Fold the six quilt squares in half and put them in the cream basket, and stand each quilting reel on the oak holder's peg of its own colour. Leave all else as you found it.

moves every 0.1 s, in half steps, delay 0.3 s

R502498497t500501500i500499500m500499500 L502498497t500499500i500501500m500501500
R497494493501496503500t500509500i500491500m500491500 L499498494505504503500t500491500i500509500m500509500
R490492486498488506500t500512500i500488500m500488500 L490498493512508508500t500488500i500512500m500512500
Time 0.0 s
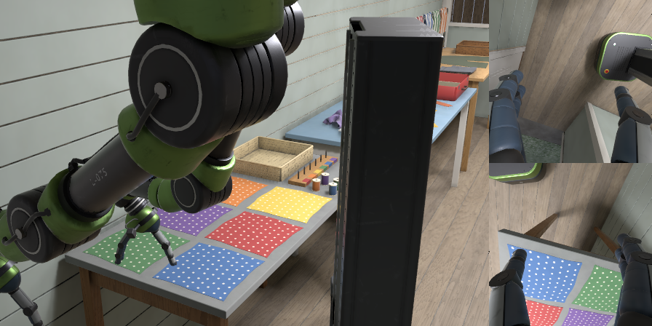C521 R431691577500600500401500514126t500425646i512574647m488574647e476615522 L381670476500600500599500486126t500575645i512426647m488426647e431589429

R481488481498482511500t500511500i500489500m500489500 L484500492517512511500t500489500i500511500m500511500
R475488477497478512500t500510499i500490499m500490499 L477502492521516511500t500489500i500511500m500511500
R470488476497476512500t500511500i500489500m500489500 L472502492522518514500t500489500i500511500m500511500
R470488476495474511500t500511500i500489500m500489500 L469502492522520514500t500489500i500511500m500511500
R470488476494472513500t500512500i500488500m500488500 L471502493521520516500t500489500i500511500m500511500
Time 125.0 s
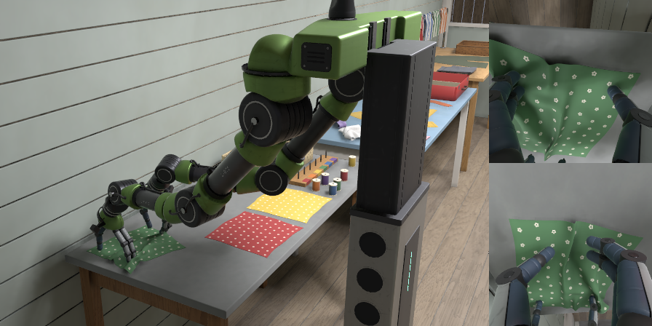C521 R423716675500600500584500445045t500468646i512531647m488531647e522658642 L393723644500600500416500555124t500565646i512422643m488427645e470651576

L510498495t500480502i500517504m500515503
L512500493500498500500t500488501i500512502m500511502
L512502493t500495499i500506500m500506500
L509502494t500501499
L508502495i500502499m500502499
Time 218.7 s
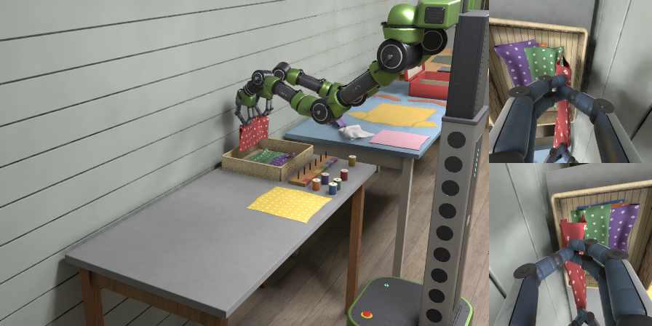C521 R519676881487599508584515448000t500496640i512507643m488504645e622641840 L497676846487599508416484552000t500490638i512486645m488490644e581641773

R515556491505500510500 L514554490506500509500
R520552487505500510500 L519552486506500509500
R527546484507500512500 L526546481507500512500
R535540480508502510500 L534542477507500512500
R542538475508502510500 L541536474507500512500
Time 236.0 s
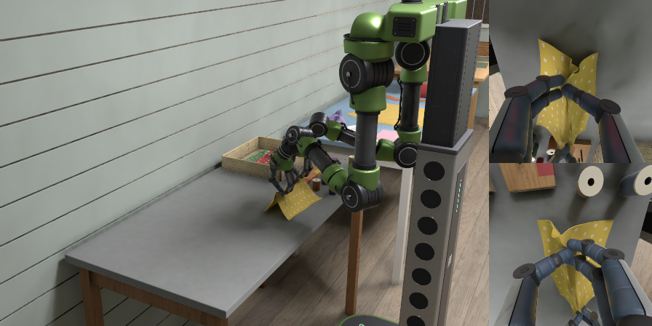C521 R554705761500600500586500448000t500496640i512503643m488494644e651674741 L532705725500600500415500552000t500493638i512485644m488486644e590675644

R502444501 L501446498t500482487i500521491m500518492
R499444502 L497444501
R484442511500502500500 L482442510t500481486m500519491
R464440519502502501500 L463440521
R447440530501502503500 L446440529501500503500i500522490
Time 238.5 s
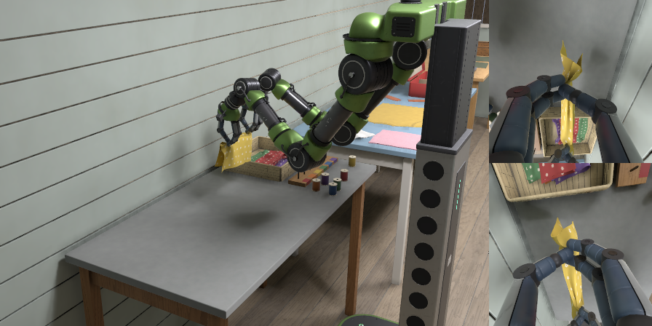C521 R503666791492600505584509447000t500496640i512503643m488494644e594657758 L481666756492600505416490553000t500492639i512484645m488488644e551657689

R446496536502500504500 L446496536502500504500
R460498524i500486492 L461498527
R475496517502500504500t500493506i500504505m500507503 L474498519502500504500
R487498509m500511503
Rt500495505m500510503
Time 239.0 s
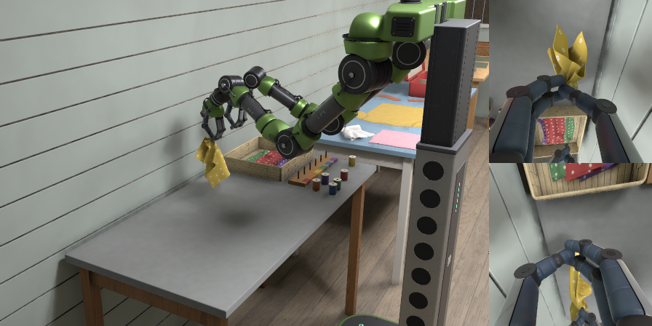C521 R488666801490599506584512447000t500497639i512500642m488493643e584648763 L466665765490599506416488553000t500492639i512484645m488489644e542648696

Rt500499503 L500498500502500501500
Ri500499500m500504501
Rt500497501i500497499m500502500
hold
Rm500502501
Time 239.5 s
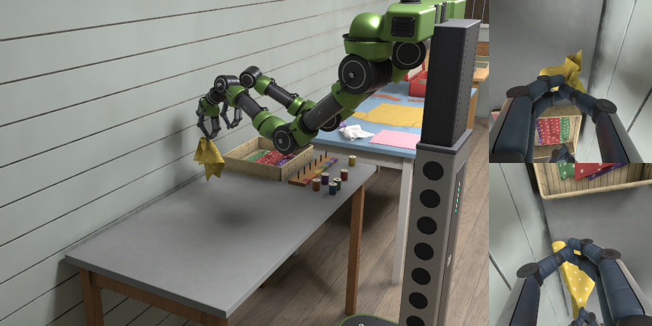C521 R485665804488599507584514447000t500497643i512504647m488500645e582645764 L462665768488599507416486553000t500492639i512484645m488489644e540645697

Rt500496501m500503501
Rt500496501
Rt500496501
Rt500496501m500504501
Rt500496501
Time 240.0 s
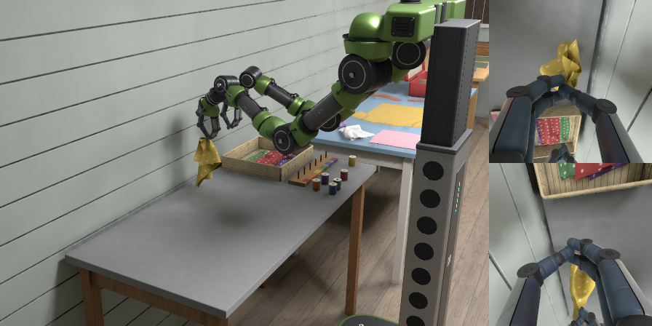C521 R485665804488599507584514447000t500497643i512504647m488500645e582646764 L462665768488599507416486553000t500492639i512484645m488489644e540645697

Rt500495501
Rm500505501
hold
hold
Rm500502501
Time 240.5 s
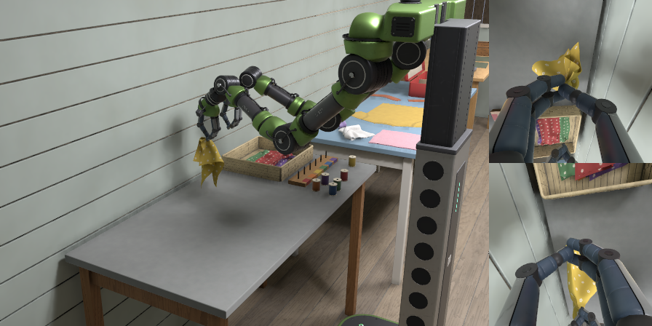C521 R485665804488599507584514447000t500496642i512503646m488500645e582646764 L462665768488599507416486553000t500492639i512484645m488489644e540645697

Rt500507497i500494497m500494498
Rt500519489i500484491m500484491
Rt500524485i500480488m500479488
Rt500515491i500486492m500486493
Rt500507497i500492496m500493497
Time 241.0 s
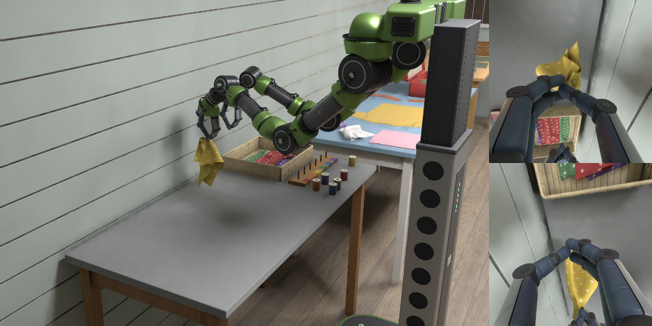C521 R485665804488599507584514447000t500493643i512501646m488504646e582646764 L462665768488599507416486553000t500492639i512484645m488489644e540645697

Rt500501500i500498499m500498500
Rt500494502i500503501m500503501
Rt500493503i500504502m500504502
Ri500503501
Rt500495502m500503501
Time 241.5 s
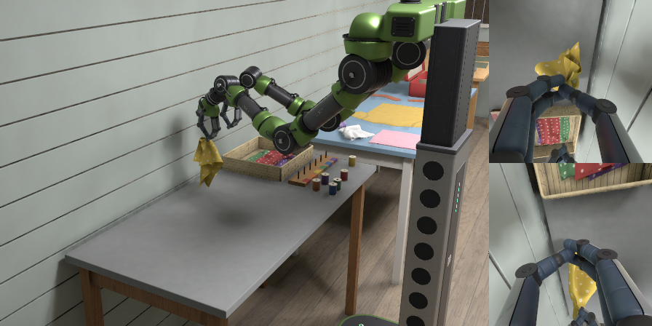C521 R485665804488599507584514447000t500497641i512499645m488500645e582646764 L462665768488599507416486553000t500492639i512484645m488489644e540645697

hold
Rt500511494i500491495m500491495
Rt500524486i500482489m500481489
Rt500528481i500478486m500477486
Rt500518489i500484491m500484491
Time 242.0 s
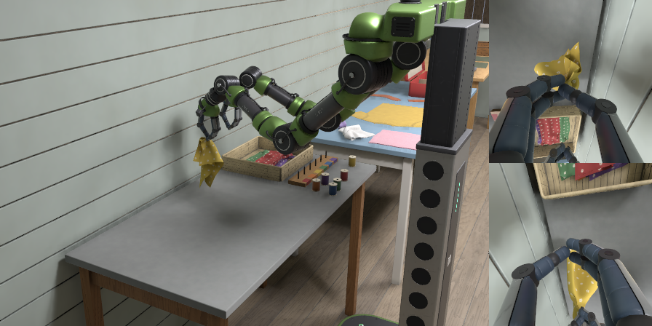C521 R485665804488599507584514447000t500490643i512503646m488504646e582646764 L462665768488599507416486553000t500492639i512484645m488489644e540645697

Rt500509495i500490495m500491495
Rt500503498i500495498m500496498
Rt500498502i500500501m500501501
Rt500492504i500505503m500505503
Ri500505502m500505502
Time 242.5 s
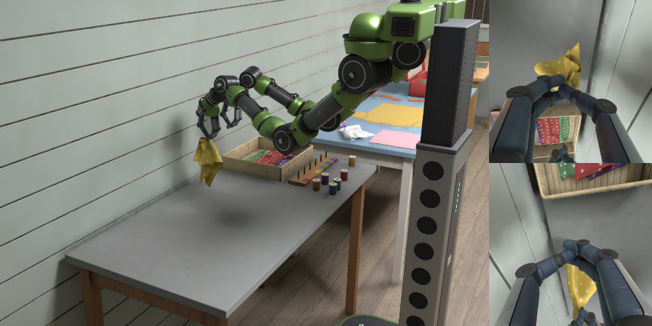C521 R485665804488599507584514447000t500499639i512498643m488499643e582646764 L462665768488599507416486553000t500492639i512484645m488489644e540645697

Rt500493502
Rm500503501
Rt500499500i500501500m500499500
Rt500514493i500489494m500489494
Rt500526485i500479488m500479488
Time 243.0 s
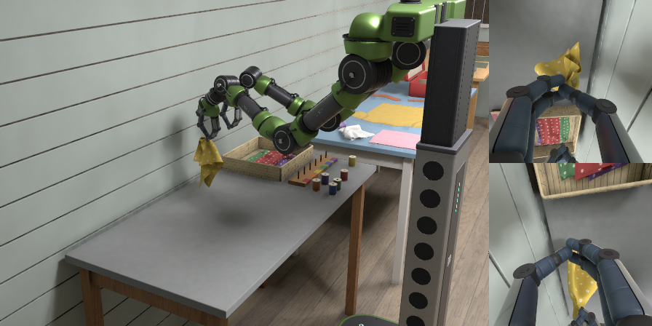C521 R485665804488599507584514447000t500492642i512503646m488504646e582646764 L462665768488599507416486553000t500492639i512484645m488489644e540645697

Rt500526482i500478486m500478486
Rt500517490i500485492m500485492
Rt500509495i500491495m500491495
Rt500503499i500496499m500496499
Rt500497502i500501501m500501501
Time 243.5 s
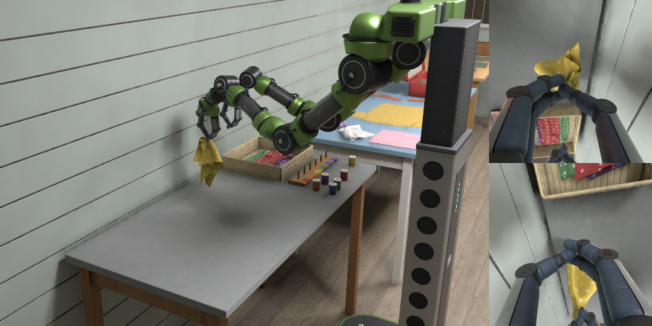C521 R485665804488599507584514447000t500499638i512498643m488499643e582646764 L462665768488599507416486553000t500492639i512484645m488489644e540645697

Rt500492504i500506503m500506503
Rt500492503
hold
hold
Rt500499501i500500499m500500499
Rt500514494i500489494m500489494
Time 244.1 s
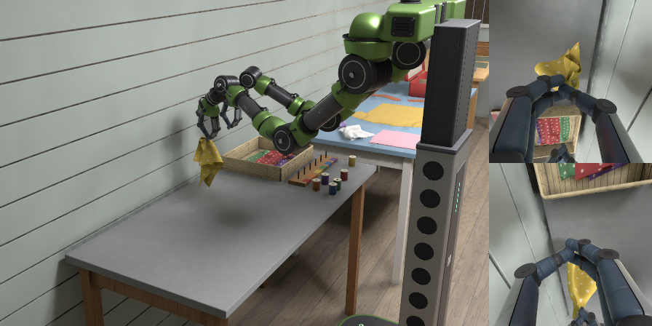C521 R485665804488599507584514447000t500496640i512501645m488501645e582646764 L462665768488599507416486553000t500492639i512484645m488489644e540645697

Rt500525485i500479488m500479488
Rt500527483i500478487m500478487
Rt500517489i500485491m500485491
Rt500509495i500491495m500491495
Rt500503498i500496498m500496498
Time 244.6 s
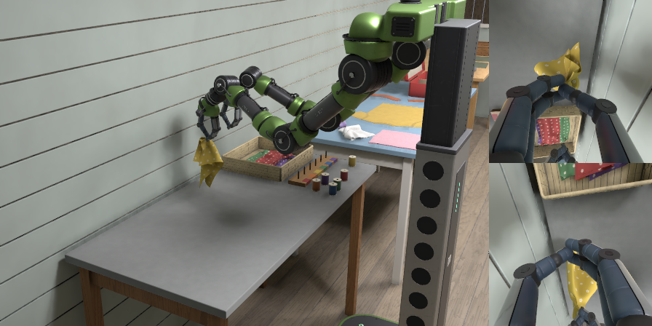C521 R485665804488599507584514447000t500497640i512500644m488500644e582646764 L462665768488599507416486553000t500492639i512484645m488489644e540645697

R504498498t500500499i500499500m500499500 L505498496
R513500494498500499500t500490503i500510503m500510503 L518498495500494500500
R522500488498498496500t500473505i500525504m500526504 L533498490499488497500
R525504480497496493500t500464505i500531504m500532504 L550500482499480497500
R517506473497496493500t500470503i500531502m500531502 L558500473498476496500
R504512464497494493500t500484501i500519500m500519500 L555502466498472496500
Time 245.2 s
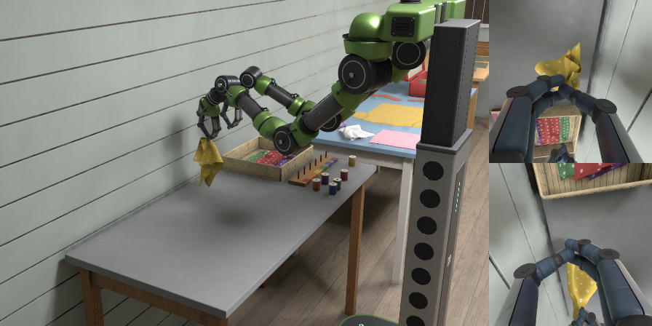C521 R485666803489599507584513447000t500495640i512503645m488503645e582646764 L463665767488599507415486551000t500492639i512484645m488489644e540646697

R492514457498494496500i500510499m500509499 L546504463498472496500t500481486
R485516450498492496500t500499501i500503499 L533510457498474496500
R481518448498492496500t500501500m500500499 L523516450497478493500
R484518447498490496500 L515522443499480494500m500519491
R486518448499490497500t500501500 L510526440499482494500
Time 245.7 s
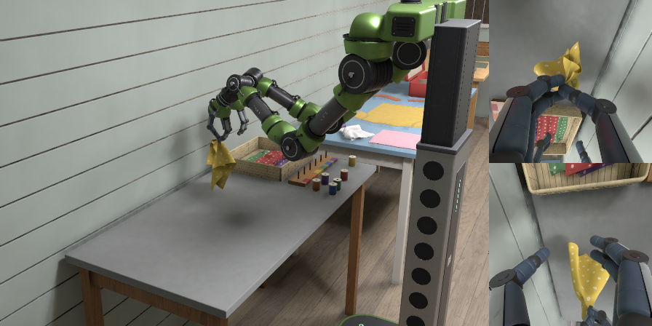C521 R487668797492600505586509450059t500461645i512537648m488537648e583647762 L473666762489599504407489536000t500492639i512484645m488489644e546651695

R490518449498490499500i500499500 L505528437498484496500
R492518450498492499500t500501501 L500528438498488496500
R494516451497492498500i500499499m500499500 L494528439498492496500i500523489
R494516451498492496500 L491526440498496496500
R492516450499490497500t500501500 L491526440498498496500
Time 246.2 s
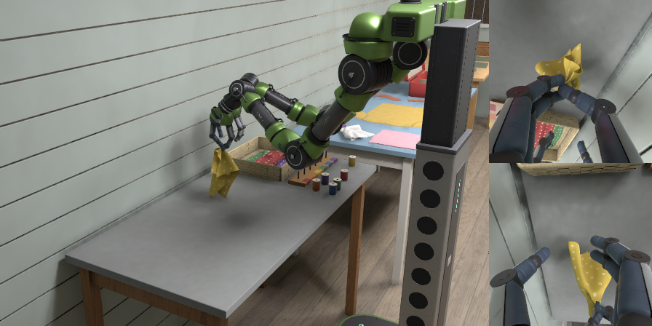C521 R484672786494600503589506456057t500462645i512537647m488536647e582647758 L476671750493600502403492523000t500492639i512484645m488489644e550656689

R492518450499490497500 L490526439498500496500t500482486
R493518452499490497500 L490526441
R494518451498490499500 L490528441499500497500
R493516452498492499500 L491528444499500497500
R494516451498492499500 L491532444499500497500
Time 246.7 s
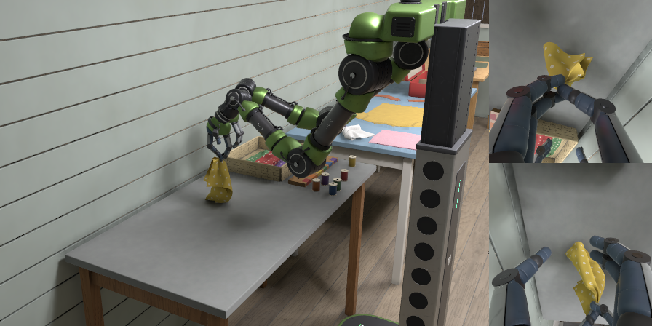C521 R482676776497600502592504461055t500463646i512536647m488536647e581648754 L474677738496600501402495521000t500491638i512484645m488491643e551660682

R491516451499492497500 L490532446499500497500
R491518451499490497500 L491534447499500497500
R491518451499490497500 L490534446499500497500
R491518451498490499500 L491536447
R493518452498492499500 L491536447499500497500
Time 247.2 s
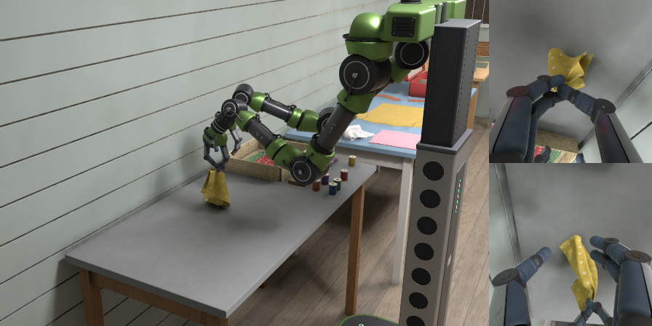C521 R480680766498600501594502467055t500463646i512536647m488536647e581648750 L472684726498600501402498521000t500490638i512484645m488491643e553664675

R493516452498492499500 L492538450
R493518452498492499500 L490538449
R493518452500492500500 L490538449
R494520451500492500500 L490538449
R494520453500494500500 L494536451
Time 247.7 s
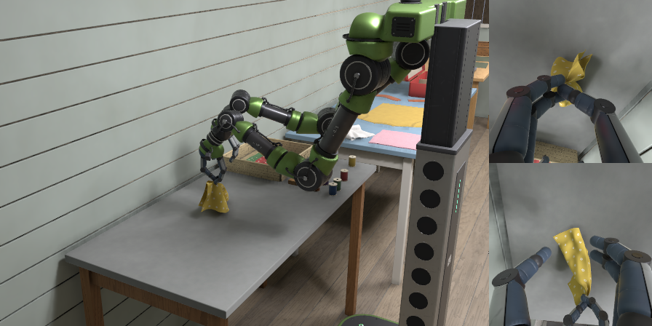C521 R478684756500600500596500473055t500463645i512536647m488536647e580647746 L469691715500600500402500521000t500490638i512484645m488491643e555666669

R496516459500494500500 L495532456
R497514467 L497526465
R498508477 L496518476
R498506484 L499512483
hold
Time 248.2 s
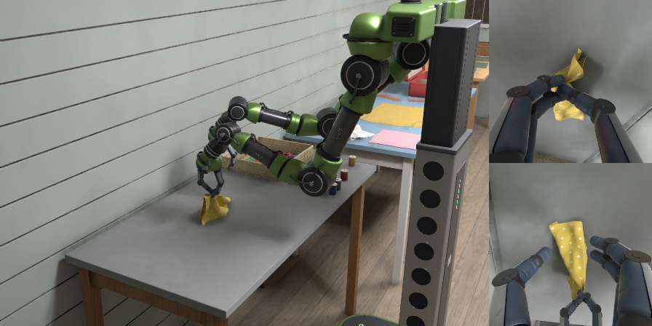C521 R476688746500600500598500478055t500463646i512536647m488536647e579646742 L467699705500600500402500521000t500490638i512484645m488491643e558669664

L502502497
hold
hold
hold
hold
hold
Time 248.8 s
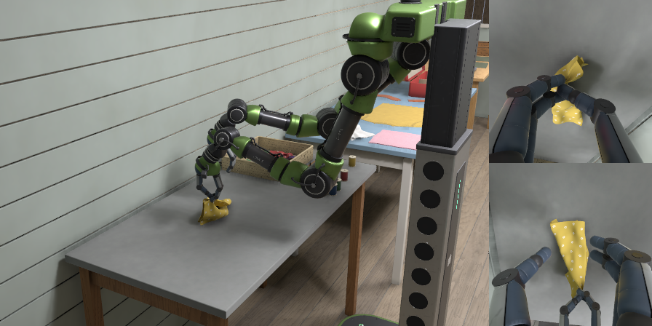C521 R475689744500600500598500479055t500463645i512536647m488536647e579646741 L467702702500600500402500521000t500490638i512484645m488491643e559669662

R503498502 L503496502
R505498503500498500500
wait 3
R503500499t500501500i500499500m500499500
R505508496501500503500t500505500i500495500m500495500
R508520491501500506500
R513536484502500508500t500505500i500495500m500495500
R515548481502500511500t500505500i500495500m500494500
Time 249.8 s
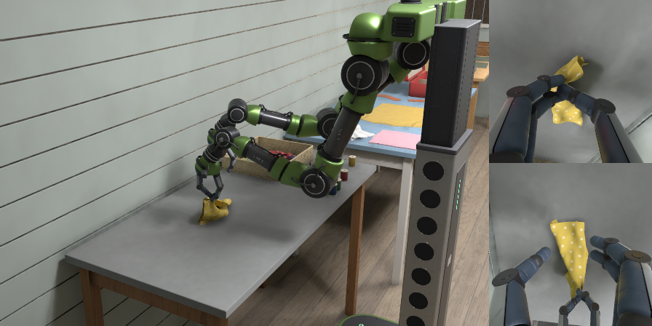C521 R476689744500600500598500480055t500463646i512536647m488536647e579646741 L467702702500600500402500521000t500490638i512484645m488491643e559669662

R515556481501500513500t500501500i500499500m500499500
R516558482503500514500t500509498i500493499m500492498
R516560482503500514500t500502500i500497500m500498500
R516560482503500514500t500507499i500494499m500493499
R518560483503500514500t500498501i500500501m500501501
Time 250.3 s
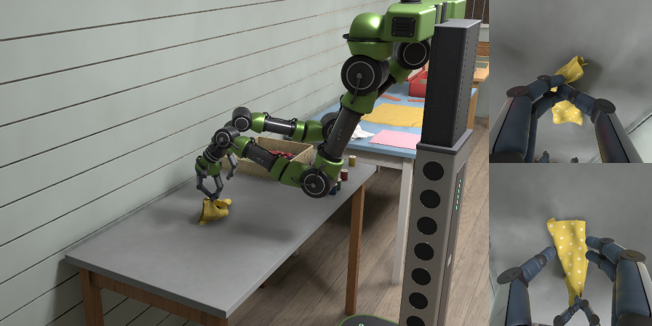C521 R477697741495600501598505480042t500470646i512529647m488529647e584651740 L467701702500600500402500521000t500490638i512484645m488491643e559669662

R517560485503500514500i500501500m500501500
R516560486503500514500
R513560491501500513500i500501500
R508554495
R504544498
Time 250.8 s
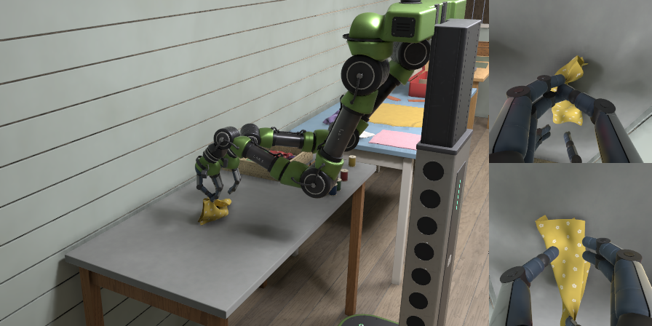C521 R480709738485599503597515480034t500474645i512525647m488525647e592657738 L467702702500600500402500521000t500490638i512484645m488491643e559669662

R503532499
R502522501
hold
R502504501
hold
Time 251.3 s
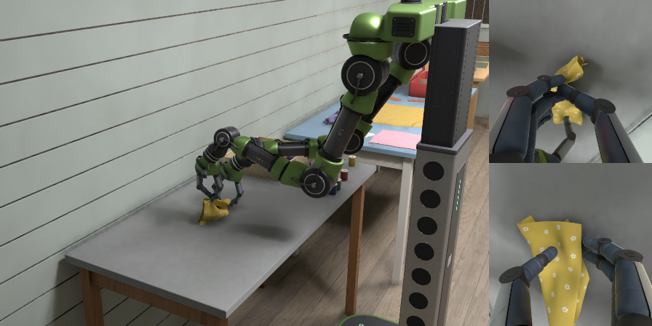C521 R481719736480598504596520480037t500472646i512526646m488526647e595659737 L467701702500600500402500521000t500490638i512484645m488491643e559669662

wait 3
Rt500505500i500495500m500495500
R502500501501500498500
R502500501499500497500t500505500
R502498501500500496500t500505500i500495500m500495500
R503498499499500494500t500505500i500495500m500495500
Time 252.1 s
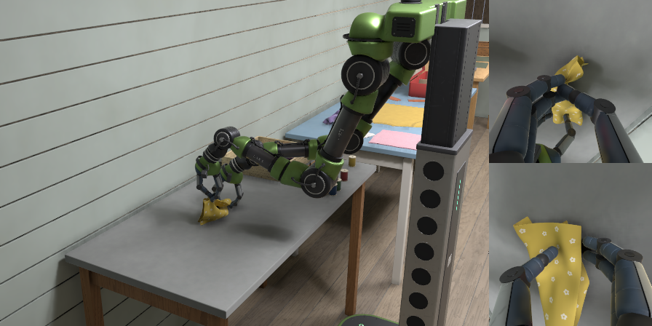C521 R481722737480598504596520480035t500473646i512526646m488525646e595659737 L467702702500600500402500521000t500490638i512484645m488491643e559669662

R503498499499500494500t500505500m500495500
R503500499t500505500i500495500m500495500
R503500502499500497500t500505500i500495500m500495500
Rt500505500i500495500m500495500
Rt500505500i500495500m500495500
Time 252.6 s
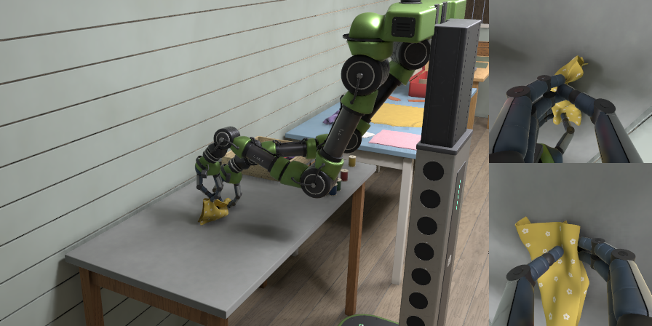C521 R481722736483599504596517480018t500482646i512518646m488517646e593658737 L467702702500600500402500521000t500490638i512484645m488491643e559669662

Rt500505500i500495500m500495500
Rt500506500i500495500m500495500
Rt500506500i500495500m500495500
Rt500506500i500495500m500495500
Rt500506500i500494500m500494500
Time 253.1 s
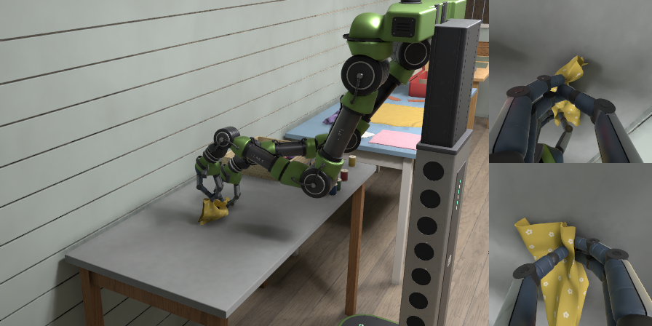C521 R481722737484599504597516480004t500489646i512511647m488510647e592658737 L467702702500600500402500521000t500490638i512484645m488491643e559669662

Rt500503499i500493499m500494499
Ri500492499m500493499
Rt500510496i500492497m500493497
Rt500524487i500483491m500484491
Rt500535477i500474484m500475485
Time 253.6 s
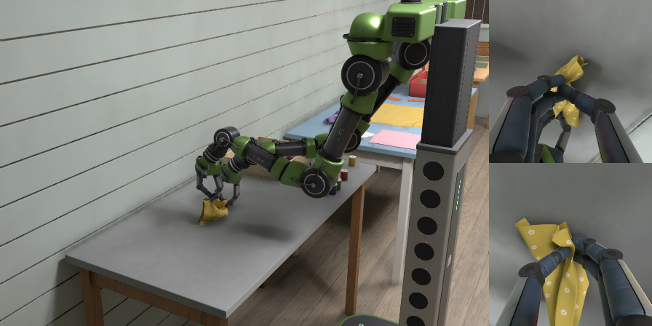C521 R481722737484599504597516480000t500491647i512508648m488506648e592658737 L467702702500600500402500521000t500490638i512484645m488491643e559669662

Rt500538473i500470481m500472482
Ri500471483m500472483
Rt500536474
hold
R502494501 L504496500
